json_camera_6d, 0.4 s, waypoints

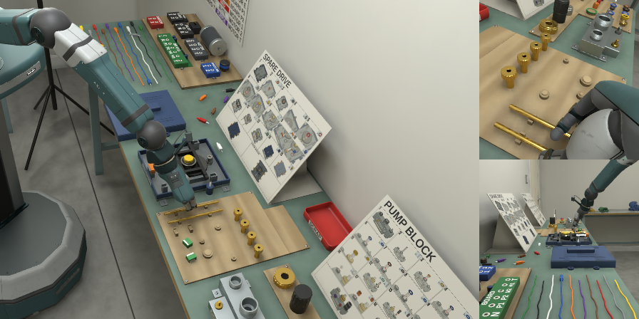R -134 114 1441, 17 44 88, 36 80 -47, 7, tips 15 31 124, 16 62 125, 6 44 74. Base. Camera 1109, 12 -73 -67
{"arm": {"position": [-0.134, 0.114, 1.441], "rotation": [0.916, -0.401, 0.024, 0.365, 0.804, -0.471], "gripper": 0.007, "thumb": [0.015, 0.031, 0.124], "index": [0.016, 0.062, 0.125], "middle": [0.006, 0.044, 0.074]}, "base": [0.000, 0.000, 0.000]}

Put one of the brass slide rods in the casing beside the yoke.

{"arm": {"position": [-0.138, 0.134, 1.460], "rotation": [0.915, -0.403, 0.025, 0.367, 0.803, -0.469], "gripper": 0.007, "thumb": [0.016, 0.030, 0.125], "index": [0.016, 0.063, 0.126], "middle": [0.006, 0.044, 0.074]}, "base": [0.000, 0.000, 0.000]}
